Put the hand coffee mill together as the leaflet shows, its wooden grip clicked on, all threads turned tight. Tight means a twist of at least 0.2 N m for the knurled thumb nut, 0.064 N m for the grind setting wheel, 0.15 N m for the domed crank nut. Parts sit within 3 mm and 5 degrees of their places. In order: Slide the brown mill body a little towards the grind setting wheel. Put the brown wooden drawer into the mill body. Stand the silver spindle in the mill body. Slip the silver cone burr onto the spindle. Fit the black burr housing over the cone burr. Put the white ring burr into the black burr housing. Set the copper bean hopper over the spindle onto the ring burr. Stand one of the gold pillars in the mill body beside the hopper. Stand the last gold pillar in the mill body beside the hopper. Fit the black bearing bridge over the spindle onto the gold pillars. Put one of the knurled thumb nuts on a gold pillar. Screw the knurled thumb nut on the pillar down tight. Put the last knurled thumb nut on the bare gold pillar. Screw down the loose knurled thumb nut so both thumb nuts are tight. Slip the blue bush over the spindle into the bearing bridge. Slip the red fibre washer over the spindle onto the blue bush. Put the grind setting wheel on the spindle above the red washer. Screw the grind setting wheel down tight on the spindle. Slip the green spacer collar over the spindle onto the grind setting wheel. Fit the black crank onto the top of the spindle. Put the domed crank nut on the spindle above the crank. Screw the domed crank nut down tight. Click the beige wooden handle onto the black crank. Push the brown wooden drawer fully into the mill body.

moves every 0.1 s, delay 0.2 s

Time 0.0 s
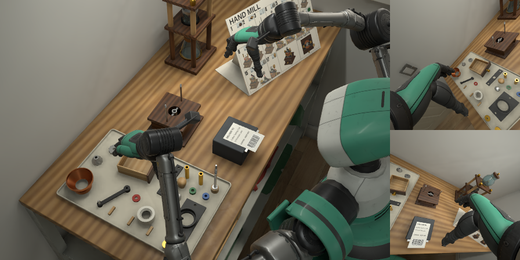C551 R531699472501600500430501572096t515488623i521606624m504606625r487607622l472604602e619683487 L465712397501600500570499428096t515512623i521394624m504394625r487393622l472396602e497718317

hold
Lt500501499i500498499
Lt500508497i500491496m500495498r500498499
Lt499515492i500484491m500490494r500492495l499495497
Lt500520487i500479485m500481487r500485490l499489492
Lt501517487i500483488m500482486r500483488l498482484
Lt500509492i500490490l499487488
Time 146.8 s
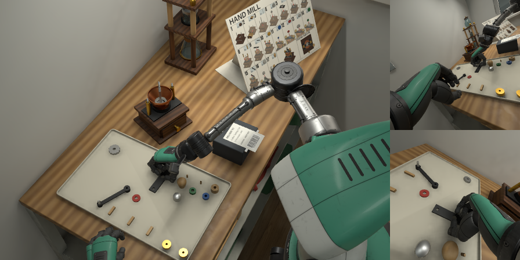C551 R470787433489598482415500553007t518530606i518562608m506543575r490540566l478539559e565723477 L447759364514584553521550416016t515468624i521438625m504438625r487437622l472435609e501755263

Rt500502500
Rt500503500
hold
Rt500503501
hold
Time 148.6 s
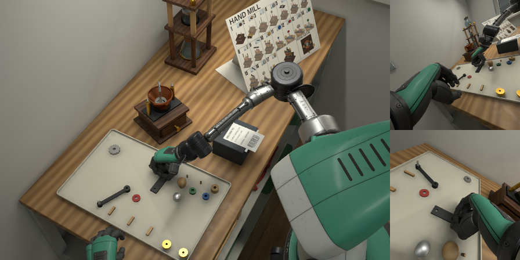C551 R470787433489598482415500553000t518542604i519553605m507543570r490540562l479539556e565723477 L447759364514584553521550416016t515468624i521438625m504438625r487437622l472435609e501755263

Rt502509495i502492495m500501499r500501499l500500499
R500500500t502516490i503486490m500500498r500500498
Rt502511493i501489492m500500498
Rt501499499i498501498m500499500r499500500l500500501
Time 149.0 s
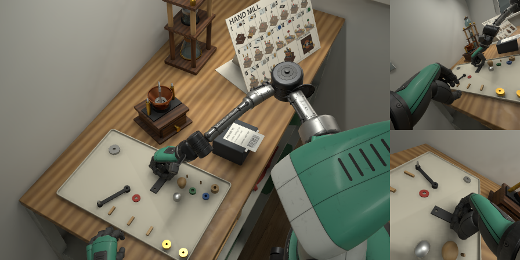C551 R470787433489598482415500553000t518543605i522552607m507544572r490540564l479539558e565723477 L447759364514584553521550416016t515468624i521438625m504438625r487437622l472435609e501755263

Rt501486501i498513500m500500502r500500502l500500502
Rt501484502i498516501r500500502
Rt500485503i498513502
hold
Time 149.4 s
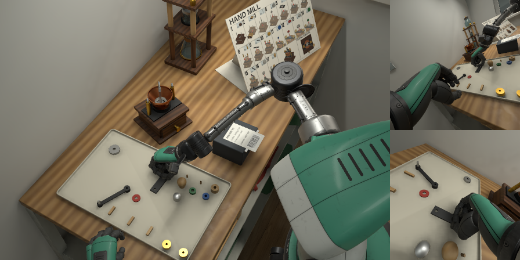C551 R470787434489598482415500553000t518536605i519559606m507543573r490540565l479539559e565723477 L447759364514584553521550416016t515468624i521438625m504438625r487437622l472435609e501755263

Rt499495500
Rt499496500
hold
hold
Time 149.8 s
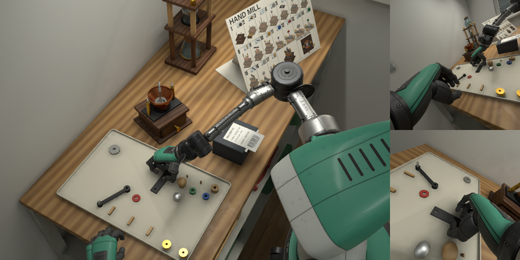C551 R470787434489598482415500553016t517525606i517568608m507543574r490540566l479539559e565723477 L447759364514584553521550416016t515468624i521438625m504438625r487437622l472435609e501755263

hold
R499491501500499500500
R498481502t500500501
R498475503501498500500t500501501
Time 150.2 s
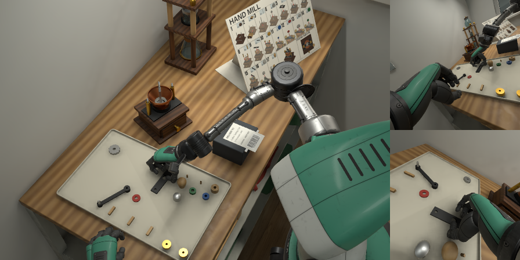C551 R470785434489598482415500552017t517524606i517568608m507543574r490540566l479539559e565723477 L447759364514584553521550416016t515468624i521438625m504438625r487437622l472435609e501755263

R498477502t500502500
R499485501
hold
hold
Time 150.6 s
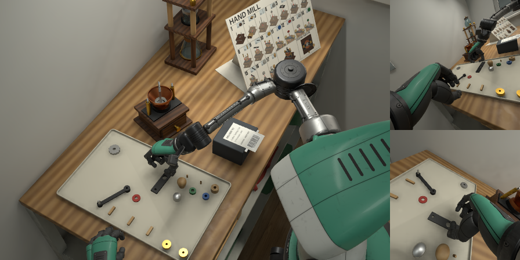C551 R469777435490598483414500551015t517525607i517568608m507543574r490540566l479539559e566721477 L447759364514584553521550416016t515468624i521438625m504438625r487437622l472435609e501755263

hold
R500501496t500499500i500501500
R499502491500501500500
R499503485500502500500
R499505482500502501500
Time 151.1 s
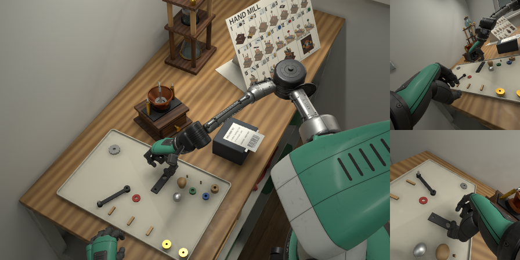C551 R469778432489598483414500552016t517525607i517569608m507543574r490540566l479539559e565721477 L447759364514584553521550416016t515468624i521438625m504438625r487437622l472435609e501755263

R499510484500502501500
R499515490e491500497
R500515495
R500512499
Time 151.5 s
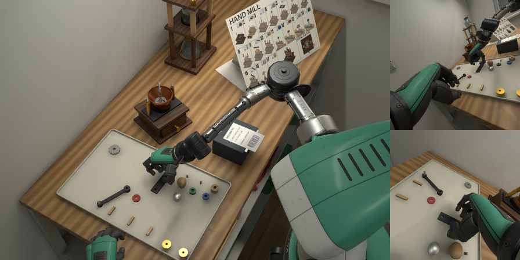C551 R469782427488598483416499554017t517525607i517569608m507543574r490540566l479539559e560721475 L447759364514584553521550416016t515468624i521438625m504438625r487437622l472435609e501755263

R501509500
R500506500
R500503500
hold
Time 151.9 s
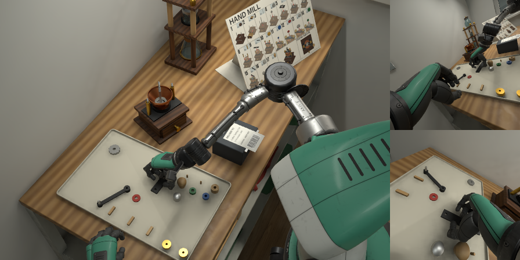C551 R469786427488598483416499554017t517525607i517569608m507543574r490540566l479539559e560722475 L447759364514584553521550416016t515468624i521438625m504438625r487437622l472435609e501755263

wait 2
R500501500
R500502500
R500503500
R501504500
